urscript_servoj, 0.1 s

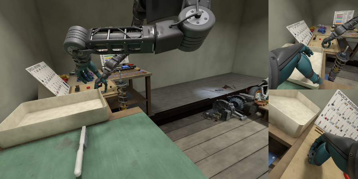R joints 1 38 -44 97 -4 -46 58, 426 -219 844, 0 0 -100, 100 0 0, 27, tips 15 24 124, 24 65 125, 6 67 125, -10 40 63. L joints 28 32 -35 84 84 -75 -29, 480 128 1032, -43 -25 -87, -51 86 0, 91, tips 15 6 124, 21 -99 125, 4 -100 125, -13 -99 121. Torso joints 572. Base. Camera 517 737 1182, -33 -88 -35, -93 37 -7
servoj([0.0109, 0.6675, -0.7626, 1.6919, -0.0683, -0.8074, 1.0127]) # right
rq_move(183) # right
set_thumb([0.015, 0.024, 0.124]) # right
set_index([0.024, 0.065, 0.125]) # right
set_middle([0.006, 0.067, 0.125]) # right
set_ring([-0.010, 0.040, 0.063]) # right
servoj([0.4833, 0.5634, -0.6108, 1.4700, 1.4701, -1.3140, -0.5080]) # left
rq_move(14) # left
set_thumb([0.015, 0.006, 0.124]) # left
set_index([0.021, -0.099, 0.125]) # left
set_middle([0.004, -0.100, 0.125]) # left
set_ring([-0.013, -0.099, 0.121]) # left
set_torso([0.572])
set_base([0.000, 0.000, 0.0000])

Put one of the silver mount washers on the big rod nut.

servoj([0.0098, 0.6753, -0.7595, 1.7098, -0.0617, -0.8195, 1.0094]) # right
rq_move(223) # right
set_thumb([0.016, 0.033, 0.123]) # right
set_index([0.023, 0.061, 0.124]) # right
set_middle([0.006, 0.062, 0.124]) # right
set_ring([-0.010, 0.040, 0.061]) # right
set_index([0.021, -0.100, 0.125]) # left
set_ring([-0.013, -0.099, 0.122]) # left
